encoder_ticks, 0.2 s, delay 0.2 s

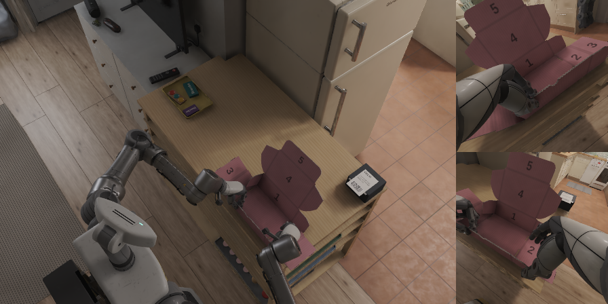R joints 42 59 -46 131 54 -70 74, 560 -147 950, -18 35 -92, 98 15 -13, 71, tips 12 8 134, 25 94 136, 6 94 135, -11 95 132. L joints 50 51 -69 128 31 -70 83, 553 77 880, -8 -19 -98, -98 21 4, 0, tips 17 -42 133, 26 -56 136, 5 -52 132, -11 -47 60. Torso joints 711. Base. Camera 28 -564 2549, 33 44 -84, 78 -63 -2
2529,2721,1521,3537,2658,1252,2890,71,12,8,134,25,94,136,6,94,135,-11,95,132,2617,2625,1258,3508,2401,1247,2990,0,17,-42,133,26,-56,136,5,-52,132,-11,-47,60,711,0,0,2048

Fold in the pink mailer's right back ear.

2419,2809,1603,3458,2746,1452,2752,102,9,-10,133,25,109,136,6,113,135,-11,112,132,2642,2620,1255,3479,2489,1254,2954,0,23,-84,110,18,-31,124,5,-40,124,-11,-47,60,711,0,0,2048
